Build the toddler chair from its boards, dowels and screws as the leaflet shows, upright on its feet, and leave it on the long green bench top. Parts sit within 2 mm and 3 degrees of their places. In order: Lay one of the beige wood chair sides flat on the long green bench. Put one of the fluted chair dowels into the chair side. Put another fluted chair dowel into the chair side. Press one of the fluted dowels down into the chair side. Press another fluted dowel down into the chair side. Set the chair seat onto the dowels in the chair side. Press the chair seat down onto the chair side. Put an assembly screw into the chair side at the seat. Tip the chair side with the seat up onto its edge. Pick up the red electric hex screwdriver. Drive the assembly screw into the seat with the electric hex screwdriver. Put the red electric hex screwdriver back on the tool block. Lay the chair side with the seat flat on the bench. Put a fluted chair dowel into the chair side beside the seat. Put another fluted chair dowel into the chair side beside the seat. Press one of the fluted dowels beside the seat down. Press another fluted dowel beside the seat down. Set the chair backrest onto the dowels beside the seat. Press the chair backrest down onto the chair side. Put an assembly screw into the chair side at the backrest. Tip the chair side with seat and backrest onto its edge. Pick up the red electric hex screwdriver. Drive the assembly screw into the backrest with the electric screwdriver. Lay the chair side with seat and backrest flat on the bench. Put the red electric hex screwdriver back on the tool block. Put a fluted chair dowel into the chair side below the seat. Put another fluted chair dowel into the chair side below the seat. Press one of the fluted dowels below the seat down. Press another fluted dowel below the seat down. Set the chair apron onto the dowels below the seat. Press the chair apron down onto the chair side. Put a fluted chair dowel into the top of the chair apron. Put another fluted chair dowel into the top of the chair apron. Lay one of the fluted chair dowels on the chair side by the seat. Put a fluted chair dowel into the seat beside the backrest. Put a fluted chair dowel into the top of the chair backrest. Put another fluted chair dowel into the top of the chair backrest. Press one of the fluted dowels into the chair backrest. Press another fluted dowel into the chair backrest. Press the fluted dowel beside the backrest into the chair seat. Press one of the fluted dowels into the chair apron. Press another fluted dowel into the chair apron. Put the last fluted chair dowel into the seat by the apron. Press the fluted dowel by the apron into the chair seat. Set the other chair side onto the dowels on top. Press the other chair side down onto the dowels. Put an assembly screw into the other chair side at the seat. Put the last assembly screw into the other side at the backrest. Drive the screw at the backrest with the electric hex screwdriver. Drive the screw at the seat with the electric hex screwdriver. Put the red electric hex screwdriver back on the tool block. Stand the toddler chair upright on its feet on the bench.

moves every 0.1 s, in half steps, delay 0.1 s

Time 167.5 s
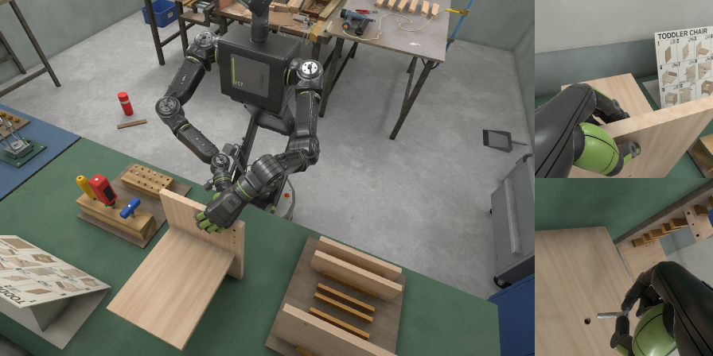C551 R471709370467481407578550462000t518535606i519556607m506544567r490542560l479540554e419684476 L466674356442578522544506590011t518467624i522441625m506441625r487441621l473442610e541678422

hold
R497498501
hold
hold
R497498501
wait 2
